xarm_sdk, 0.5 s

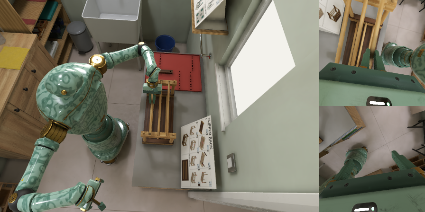R 404 -424 310, 0 0 -100, 0 -100 0, 110. L 468 169 262, 14 -44 -88, -95 -31 0, 12. Base. Camera 660 -317 1297, -12 41 -90, 94 35 3
right.set_servo_cartesian([403.8, -424.3, 309.5, -179.9, 0.2, 0.0])
right.set_gripper_position(850)
left.set_servo_cartesian([468.0, 168.9, 262.0, 179.8, -27.8, -72.0])
left.set_gripper_position(96)
base.move(0.0, 0.0, 0.0)

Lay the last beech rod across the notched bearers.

right.set_servo_cartesian([403.5, -423.7, 309.8, -179.9, 0.1, 0.0])
left.set_servo_cartesian([467.5, 166.3, 235.2, 180.2, -28.2, -72.8])
left.set_gripper_position(3)
